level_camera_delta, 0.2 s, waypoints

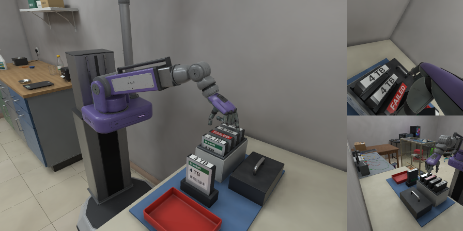R 197 378 714, 0 100 -1, 83 0 -56, 65, tips 15 -10 122, 16 103 119, 7 36 87, -8 32 78, -19 32 70. Camera 1431, 0 42 91, 100 -1 0

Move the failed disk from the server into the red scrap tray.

R500500500500500500501t500500500i500501499m500500501r500500500l500500500
